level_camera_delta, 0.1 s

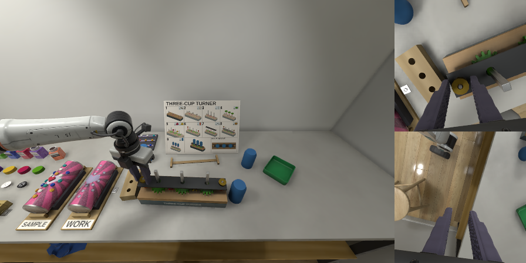R 379 245 52, 0 100 0, -12 0 99, 30. L -212 464 294, 0 100 0, 96 0 -28, 37. Base. Head 10 38. Camera 574, 0 61 79, 100 0 0

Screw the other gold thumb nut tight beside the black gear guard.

R500500500 L500500500500443500500 B500500500 E499500
